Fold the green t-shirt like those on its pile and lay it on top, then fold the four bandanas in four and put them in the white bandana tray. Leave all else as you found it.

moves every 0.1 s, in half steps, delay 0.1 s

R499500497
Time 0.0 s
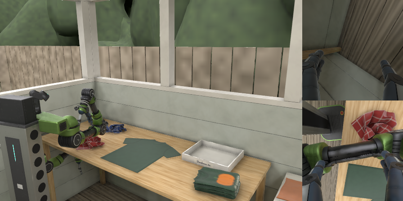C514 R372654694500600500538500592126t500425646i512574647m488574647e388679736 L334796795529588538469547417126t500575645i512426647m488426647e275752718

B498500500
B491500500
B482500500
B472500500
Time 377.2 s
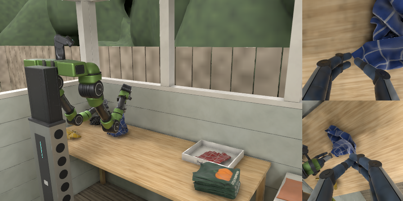C514 R434653763493599508550511414000t500495646i512501647m488503648e422655682 L398701795503600494562493422017t500518645i512484647m488484647e339659740

R478530516 L514504478475506478500i500493500
R478532516 L513506480474506477500
R480532517 L509514482474504477500
R481530515 L510520485476502481500
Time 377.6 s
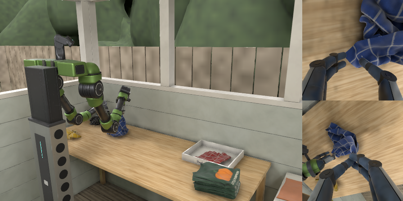C514 R431658766493599508550510414000t500495646i512501647m488503648e420655681 L400701792514597481558476422029t500524646i512477647m488478647e339658742

R484528514 L508528489477502483500
R485522510 L505526491482500486500
hold
L500510496
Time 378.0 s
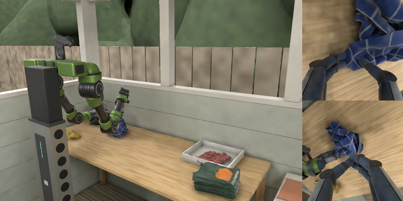C514 R429661768493599508550510414000t500495646i512501647m488503648e419656681 L402705791521593471555464425029t500524646i512477647m488477647e339657744

R498502499
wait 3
L499502497
L500504496
L500506496
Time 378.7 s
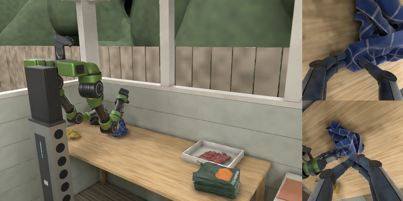C514 R429661768493599508550511414000t500495646i512501647m488503648e419656681 L402706790523593470555463425029t500524646i512477647m488477647e338657744

L502506496
L502506496
L502506496
Lm500498501
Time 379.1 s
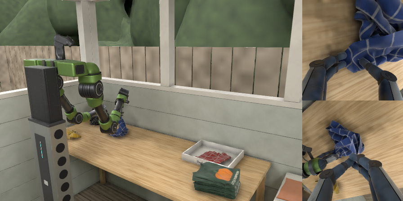C514 R429661768493599508550511414000t500495646i512501647m488503648e419656681 L402706790523593471555463425028t500524646i512478646m488478646e338657744

L499506497i500498501
hold
Lm500497501
Li500497501
Lm500496501
L497506501i500496501
L492506507497502501500
L488508514m500495502
L483510520i500495502
L481512524501500503500m500494502
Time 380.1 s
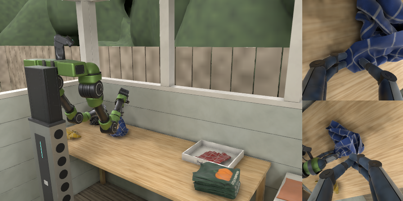C514 R429661768493599508550511414000t500495646i512501647m488503648e419656681 L402706791522593470555462425028t500524646i512479646m488479646e339656745

L479514523507500508500i500493502m500493502
L480516521516500513500m500491502
L481516519522500518500i500490503m500490503
L483514516529500522500i500489503m500488503
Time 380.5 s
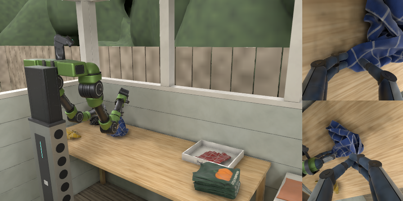C514 R429661768493599508550511414000t500495646i512501647m488503648e419656681 L399707795520594472555466424025t500524646i512482645m488482645e339655747

L484512514532500526500i500487503m500487503
L487512511534498525500i500486504m500486504
L488510510531498523500i500486504m500486504
L492510507525498520500
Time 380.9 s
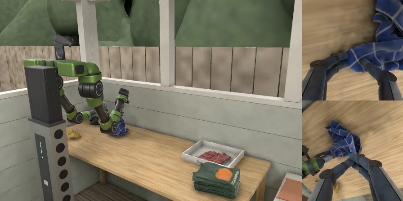C514 R429661768493599508550511414000t500495646i512501647m488503648e419656681 L397707798508599488558485420028t500524646i512479646m488479646e339657744

L494508503516500513500i500489503
L496506500i500491502
hold
Li500496501m500496501
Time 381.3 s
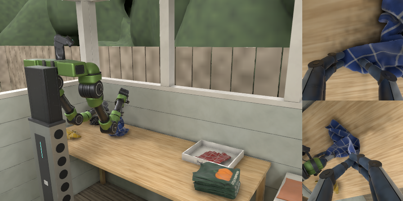C514 R429661768493599508550511414000t500495646i512501647m488503648e419656681 L396707799500600500559500419035t500524646i512472648m488472648e340658741

Li500498500m500498500
Li500499500m500499500
Li500501500m500501500
L496506498i500502500m500502500
Li500503500m500503499
Li500504499m500503499
Li500504499m500504499
Li500505499
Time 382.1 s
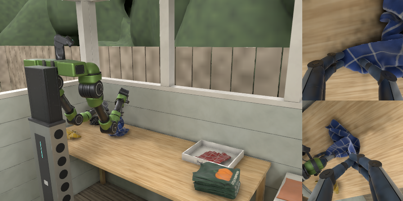C514 R429661768493599508550511414000t500495646i512501647m488503648e419656681 L396707799500600500559500419033t500524646i512473647m488474647e339658740

Lm500503500
Li500503500m500503500
Li500502500
L499504497502500501500i500502500
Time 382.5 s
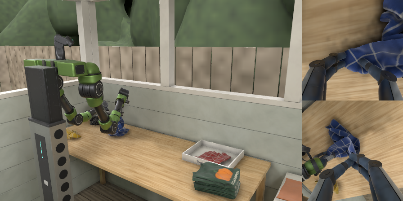C514 R429661768493599508550511414000t500495646i512501647m488503648e419656681 L396707799500600500559500419030t500524646i512477647m488477647e339658740

L499506497506500506500
L500508496510500507500
Lt500501500i500499500
Lm500499500
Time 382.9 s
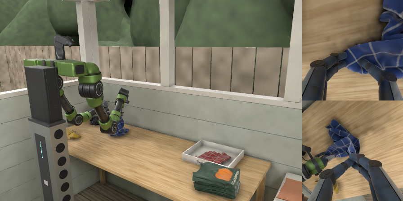C514 R429661768493599508550511414000t500495646i512501647m488503648e419656681 L396707799497600503559504419028t500523645i512479647m488478647e340659739

Lt500502500
Li500499500
hold
Lt500502501
Lt500503501
hold
Lt500503502
hold
Lt500498501i500505500m500506500
L497508501t500497501
